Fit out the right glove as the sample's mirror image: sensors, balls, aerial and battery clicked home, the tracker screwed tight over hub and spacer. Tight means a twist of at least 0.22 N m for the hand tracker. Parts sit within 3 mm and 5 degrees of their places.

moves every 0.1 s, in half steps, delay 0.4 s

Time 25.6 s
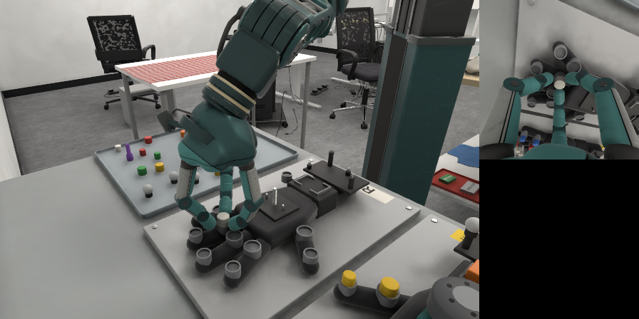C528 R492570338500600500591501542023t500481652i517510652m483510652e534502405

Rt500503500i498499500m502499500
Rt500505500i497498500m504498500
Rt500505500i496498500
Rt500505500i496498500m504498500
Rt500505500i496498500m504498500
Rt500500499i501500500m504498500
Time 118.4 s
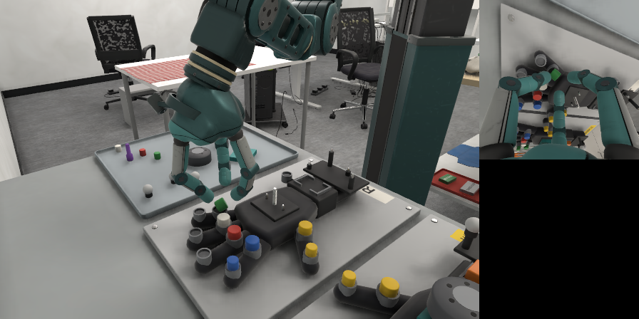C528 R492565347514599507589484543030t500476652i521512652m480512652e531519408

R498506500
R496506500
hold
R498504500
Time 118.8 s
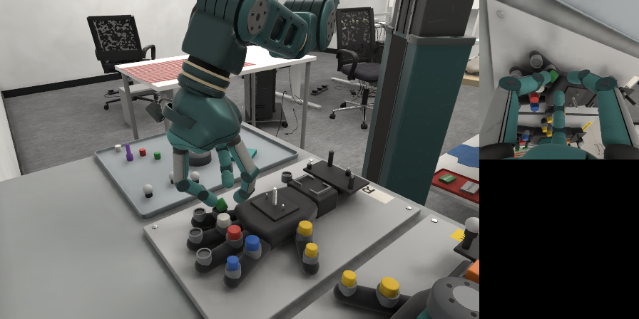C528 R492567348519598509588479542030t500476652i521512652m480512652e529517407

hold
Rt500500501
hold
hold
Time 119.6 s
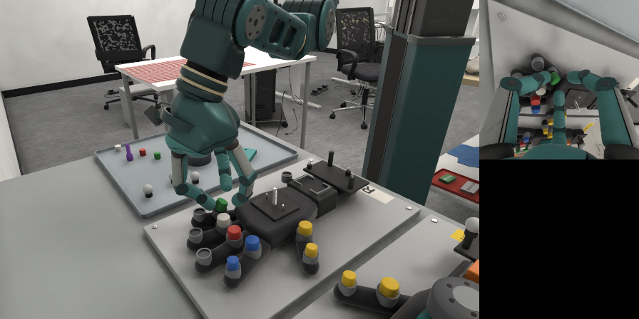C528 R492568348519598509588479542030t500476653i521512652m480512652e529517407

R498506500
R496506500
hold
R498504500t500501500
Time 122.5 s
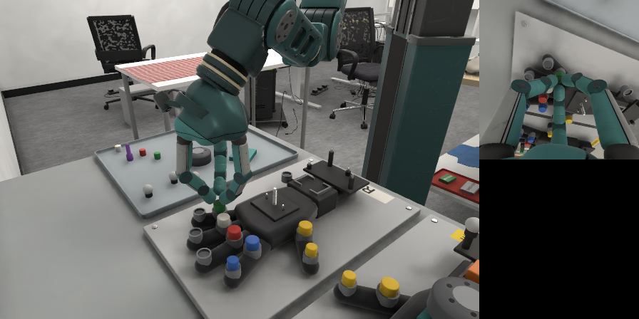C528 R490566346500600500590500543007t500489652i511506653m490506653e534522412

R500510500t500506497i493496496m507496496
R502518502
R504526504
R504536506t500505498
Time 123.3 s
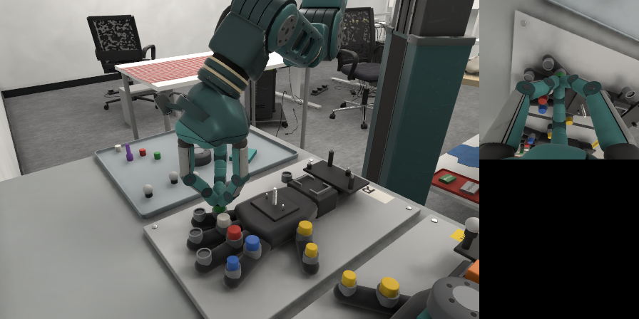C528 R490567346499600499590501543000t500493653i507504653m494504653e535522412

R504548506
R502530504
R500512502i495497498
R500502500
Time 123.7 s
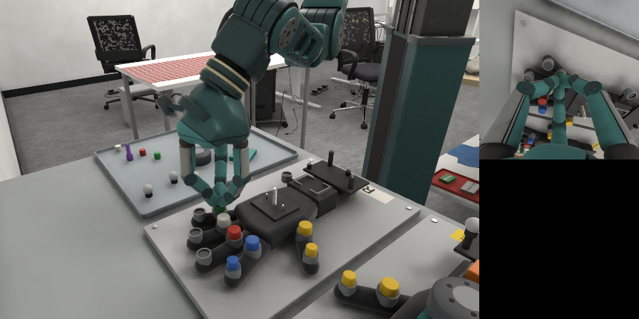C528 R490568346498600497590503543000t500493653i507504652m494504652e535523412

R500494500
hold
R502496502t500503498m505497497
hold
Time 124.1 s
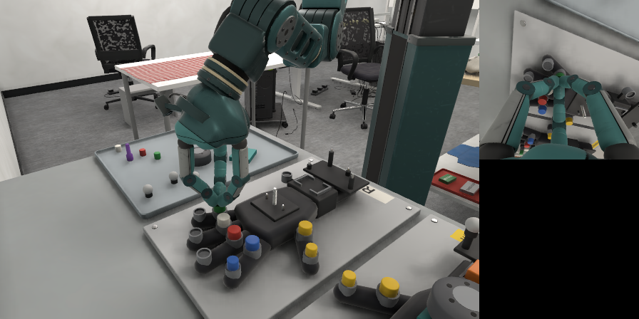C528 R490568346500600499590500543000t500492653i507504652m494504653e535523412

hold
hold
Rt500499498i499499498m501500498
Rt500491499i506503499m493504499
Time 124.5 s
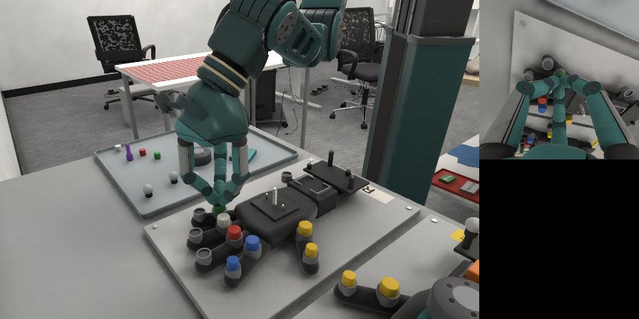C528 R490567346500600500590500543000t500492653i507504653m493504653e534522412

Rt500487500i511506500m488507500
hold
hold
hold
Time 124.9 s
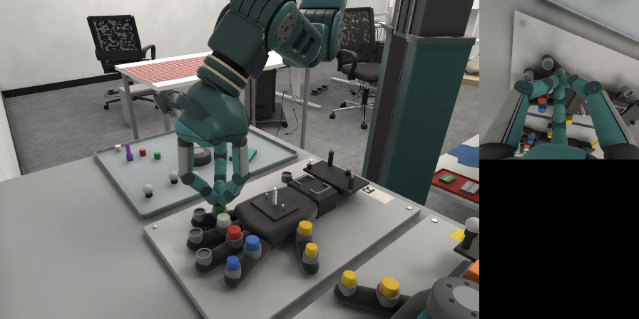C528 R490567346500600500590500543001t500491652i507504652m493504652e535522412

hold
R500502500
R500514500m501500500
R500526500t500501500
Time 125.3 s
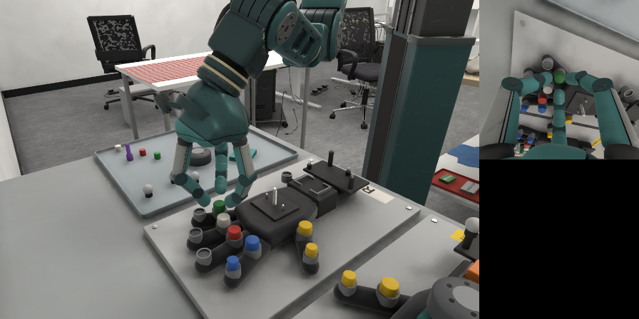C528 R490567346500600500590500543025t500479652i518510653m482511653e535522412

R500520500
hold
hold
Rt500502500i497498500m503498500
Rt500505500i495497500m505497500
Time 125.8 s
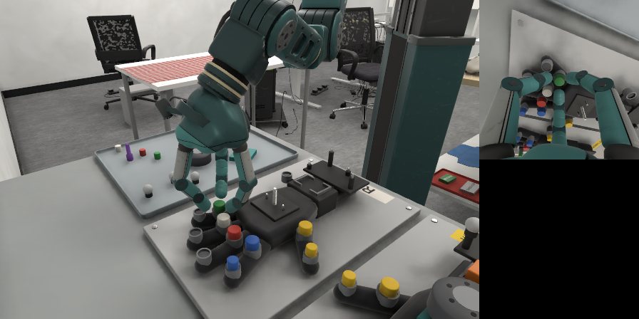C528 R490569346500600500590500543026t500479652i518510653m482511653e535523412

Rm505497500
Rt500505500i495497500m505497500
Rt500505500i500500499m505497499
Rt500505498i492496496m508496496
Rt500515491i478488486m521488486
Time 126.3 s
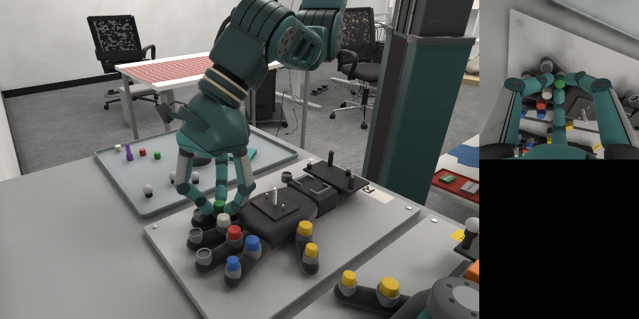C528 R490570346500600500590500543018t500483652i515509653m485509653e535523412

Rt500522486i471483479m528484478
Rt500521487m527485479
Rt500520488i473484480
R500494500m526485480
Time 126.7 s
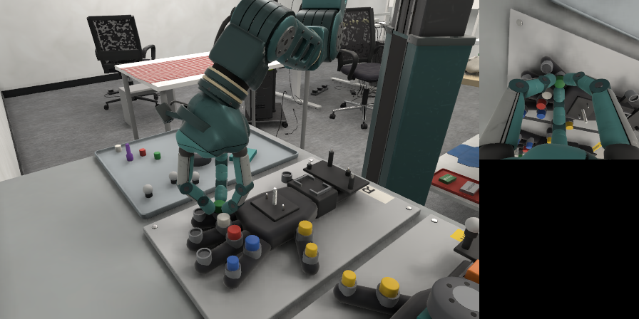C528 R490570346500600500590500543014t500485653i514508653m487507653e535523412

hold
Rt500522487i471483479m528484479
Rt500524485i468482475m531482475
Rt500527482i466480471m534481471
Rt500522486i471483478m528484478
Rt500508496i489494494m510494494
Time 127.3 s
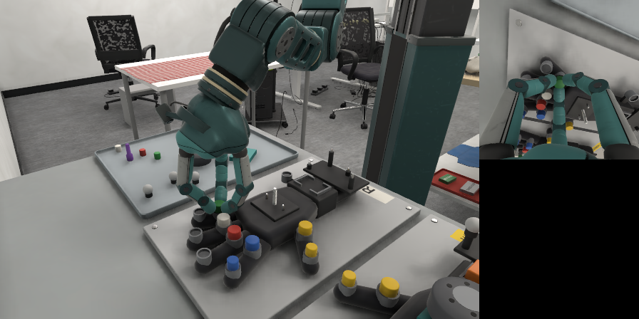C528 R490571346500600500590500543011t500486652i513507652m489507652e535523412

Rt500499500i501500500m499500500
Rt500499500i501501500m499501500
Rt500498500i501501500m499501500
Rt500498499i501501499m499501499
Rt500497500i502501499m497502499
Rm498501500
R500498502m497502500
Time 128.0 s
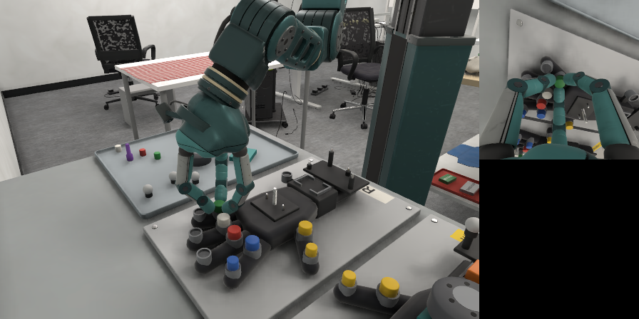C528 R490570346500600500590500543015t500485652i515509653m487508653e535523412

R498472506500502500500t500499500
R491444515500506500500t500498500m498501500
R471438538500510500500
R455450561502512498500t500499501
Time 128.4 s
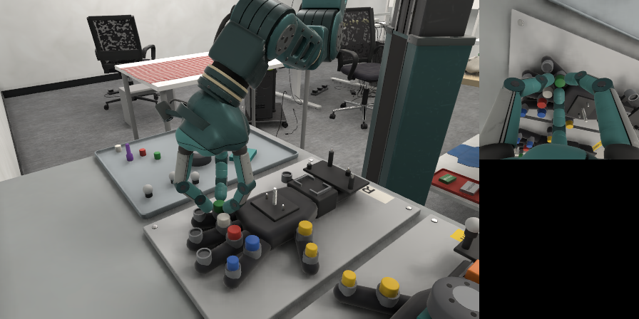C528 R490570346500600500590500543020t500482652i517510652m485509652e535523412

R444468576502516498500
R439482582500518500500
R439492584500518500500
R441498584502518500500
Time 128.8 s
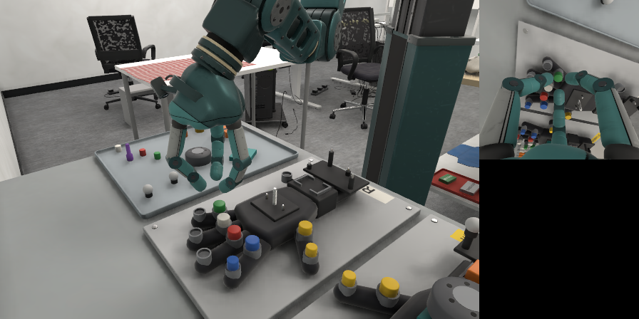C528 R488562348500600499591501541023t500481652i517510652m483510652e533523413

R439504584502518500500
R439508584500518500500
R439510584500520500500
R439512582502520500500
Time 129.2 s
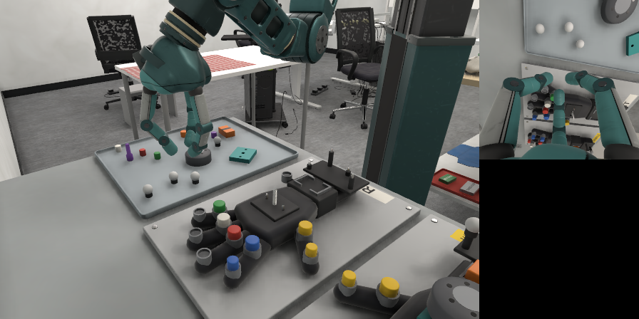C528 R474556367500600499596500528024t500480653i517510652m482510652e528525420

R439518582502518502500
R442524580500516502500
R446532576500516500500
R448538572502514500500
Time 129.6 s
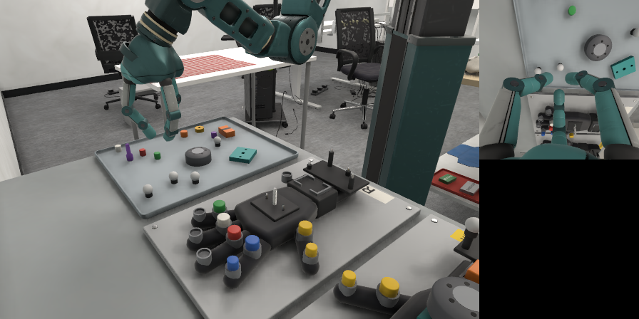C528 R461557385501600499599499514024t500480653i517510652m482510652e524526427

R460538555502510502500
R473534536500508502500
R489522517
hold
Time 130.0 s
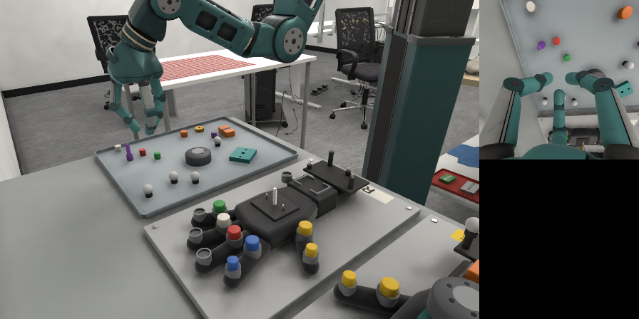C528 R450561400500600499600500503024t500480653i517510652m482510652e520526434

hold
hold
hold
R500514498
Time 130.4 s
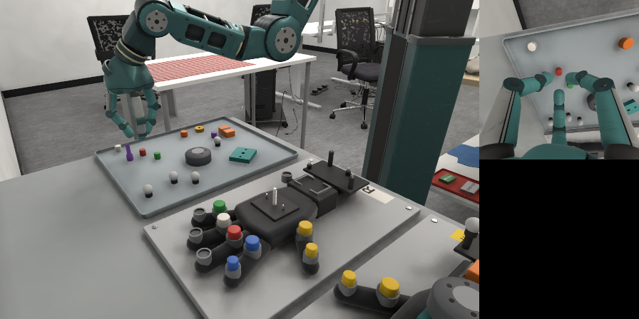C528 R442569411500600500600500495024t500480653i517510652m482510652e518526437

R500530498
R500540498
R500540498
R500530500
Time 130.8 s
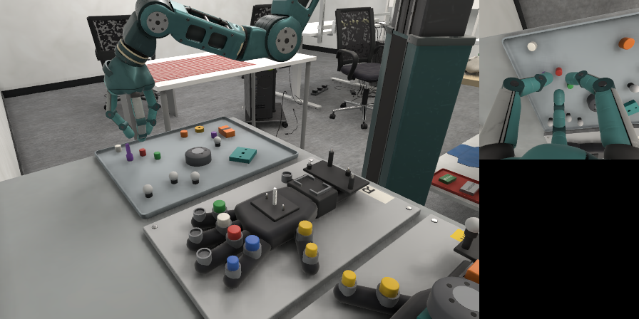C528 R442569411500600500600500495024t500480653i517510652m482510652e518526437

R500518500
hold
hold
hold
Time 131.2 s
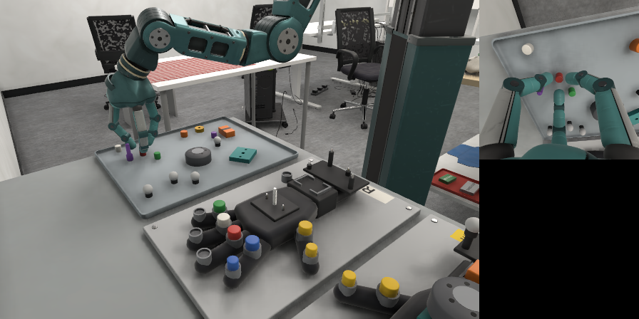C528 R442577410500600500600500495024t500480653i517510652m482510652e519527438

Rt500506500i497498501m503498501
hold
Rt500506500i496498500m504498500
Rt500506500i495497500m505497500
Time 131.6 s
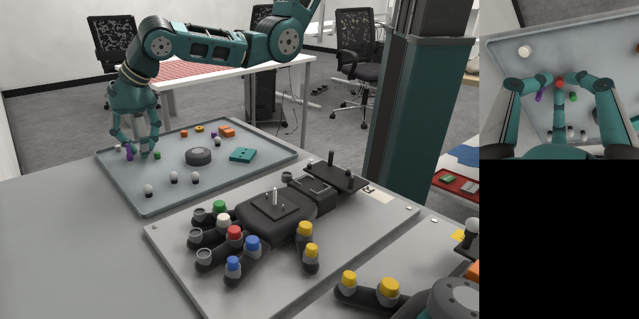C528 R442579410500600500600500495024t500480653i517510652m482510652e519527438

Rt500506500i495497500m505497500
Rt500506500i495497500m505497500
Rt500505497i494497496m506497496
Rt500511493i485491490m515491490
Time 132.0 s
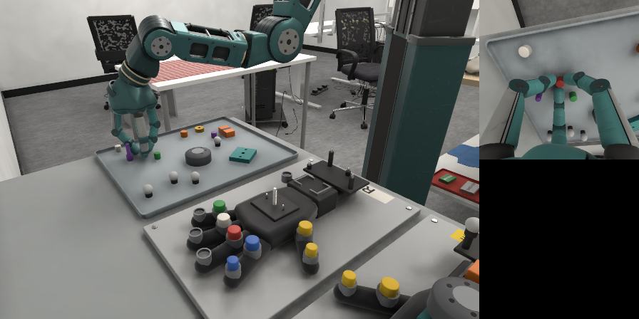C528 R442579410500600500600500495014t500486653i514508653m486508653e519527438

Rt500518488i477487483m523487483
Rt500519488i476486483m524486483
R500482502t500518489
R500448502
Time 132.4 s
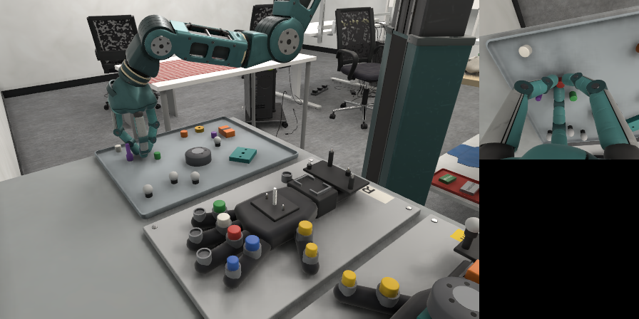C528 R442579410500600500600500495009t500489653i512507653m488507653e519527438

R507428485500496500500t500517490
R522432454500488500500
R536448427500482498500
R545466411500478498500
